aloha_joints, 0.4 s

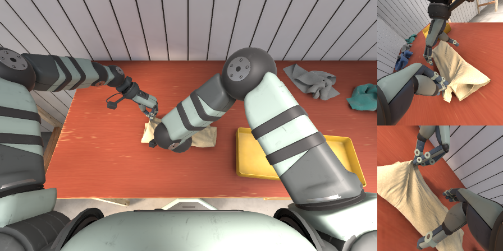R joints 103 -17 50 104 68 32 39, 426 35 884, 6 1 -100, 100 -7 6, 81, tips 13 -22 97, 18 100 98, 3 101 99, -10 101 96. L joints 105 25 26 79 -3 -48 -95, 482 151 902, -24 0 -97, 1 100 0, 0, tips 11 -39 103, 19 -42 106, 3 -42 107, -11 -38 102. Torso joints 803. Base. Head 0 62. Camera 120 2 1517, 47 0 -88, 0 -100 0
[1.835, 0.434, 0.455, 1.376, -0.051, -0.844, -1.663, 0.00, 0.011, -0.039, 0.103, 0.019, -0.042, 0.106, 0.003, -0.042, 0.107, -0.011, -0.038, 0.102, 1.791, -0.301, 0.872, 1.823, 1.189, 0.565, 0.674, 1.00, 0.013, -0.022, 0.097, 0.018, 0.100, 0.098, 0.003, 0.101, 0.099, -0.010, 0.101, 0.096, 0.803, 0.000, 0.000, 0.000, 0.001, 1.082]

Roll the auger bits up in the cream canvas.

[1.836, 0.435, 0.455, 1.376, -0.051, -0.845, -1.663, 0.00, 0.019, -0.074, 0.078, 0.014, -0.016, 0.090, 0.005, -0.026, 0.098, -0.010, -0.039, 0.102, 1.764, -0.301, 0.867, 1.807, 1.198, 0.587, 0.670, 1.00, 0.013, -0.022, 0.097, 0.018, 0.100, 0.098, 0.003, 0.101, 0.099, -0.011, 0.101, 0.095, 0.803, 0.000, 0.000, 0.000, 0.004, 1.080]
